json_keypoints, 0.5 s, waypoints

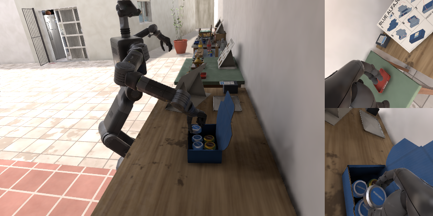R 113 -680 114, 1 0 -100, 96 28 1, 50, tips 15 18 125, 24 83 125, 6 82 125, -10 43 56, -22 42 51. L 425 311 342, 22 14 -96, -57 82 -1, 44, tips 15 -17 124, 23 -76 125, 6 -76 125, -10 -40 67, -21 -39 59. Base. Camera -364 -1472 664, 33 85 -42, 91 -40 -8
{"right": {"points": [112.3, -680.6, 234.4, 79.5, -689.7, 114.2, 146.5, -670.5, 114.7], "thumb": [15.2, 18.2, 124.5], "index": [23.8, 83.4, 125.5], "middle": [6.5, 82.4, 125.4], "ring": [-9.8, 42.6, 55.8], "little": [-22.0, 41.8, 51.2]}, "left": {"points": [398.7, 293.4, 457.6, 406.9, 337.0, 341.6, 443.2, 284.5, 342.0], "thumb": [14.8, -17.4, 124.2], "index": [23.4, -76.0, 125.4], "middle": [6.3, -76.4, 125.3], "ring": [-9.6, -40.3, 66.6], "little": [-20.9, -38.9, 59.2]}, "base": [0.0, 0.0, 0.000]}

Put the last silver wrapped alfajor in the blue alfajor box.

{"right": {"points": [80.6, -754.1, 217.1, 54.4, -761.4, 97.0, 107.8, -747.3, 97.2], "thumb": [16.2, 32.6, 122.3], "index": [23.1, 76.8, 125.2], "middle": [6.5, 74.9, 124.1], "ring": [-9.9, 42.7, 55.4], "little": [-21.8, 41.9, 51.3]}, "left": {"points": [398.9, 293.1, 457.6, 407.0, 336.9, 341.6, 443.4, 284.2, 342.0], "thumb": [14.7, -17.8, 124.2], "index": [23.4, -75.7, 125.3], "middle": [6.3, -76.2, 125.3], "ring": [-9.6, -40.4, 66.4], "little": [-21.4, -38.9, 58.7]}, "base": [0.1, 0.0, 0.000]}
